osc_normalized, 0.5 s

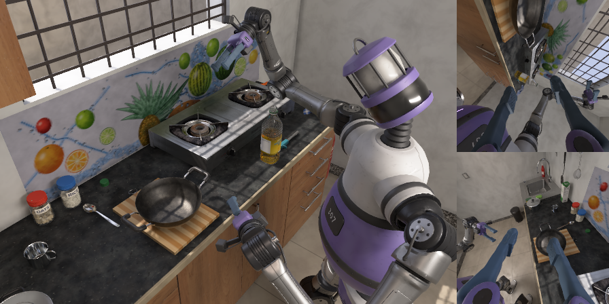R 478 -345 567, 64 58 -50, 39 -81 -43, 55. L 464 48 302, 8 -94 -34, 62 -22 76, 62. Camera 580 786 1049, -9 -80 -59, -99 11 0

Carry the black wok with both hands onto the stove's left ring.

[0.211, 0.103, -0.380, -0.095, 0.465, -0.299, 0.10, 0.456, -0.181, -0.505, 0.006, -0.505, 0.045, -0.04]
